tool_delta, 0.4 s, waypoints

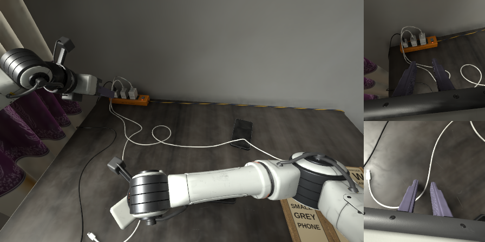R -126 507 194, -29 91 31, 73 0 68, 30. L -270 339 488, 12 71 70, 98 0 -17, 39. Base. Head 5 44. Camera 526, 0 69 72, 100 0 0

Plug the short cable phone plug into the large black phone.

R499501501500500500470 L506494493500500500500 B500500500 E500499
